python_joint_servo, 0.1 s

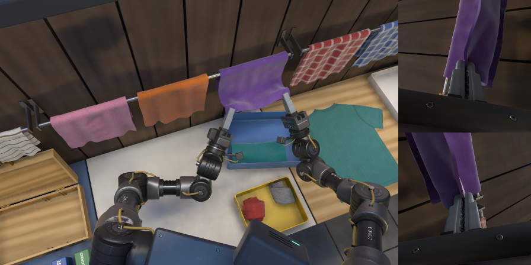R joints 58 23 -106 67 69 8 -20, 685 -92 390, 63 57 53, -45 -28 85, 3. L joints 32 19 -79 105 70 -8 -101, 580 82 392, 89 -15 42, 45 28 -85, 3. Torso joints 863. Camera 79 79 1284, 41 9 -91, 23 -97 0
right.servo_j([1.009, 0.401, -1.849, 1.170, 1.198, 0.145, -0.343])
right.gripper.move(0.003)
left.servo_j([0.557, 0.325, -1.385, 1.824, 1.230, -0.146, -1.757])
left.gripper.move(0.003)
torso.move(0.863)

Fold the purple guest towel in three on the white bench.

right.servo_j([0.990, 0.386, -1.840, 1.130, 1.204, 0.164, -0.327])
right.gripper.move(0.000)
left.servo_j([0.549, 0.322, -1.393, 1.796, 1.235, -0.128, -1.735])
left.gripper.move(0.001)
torso.move(0.882)
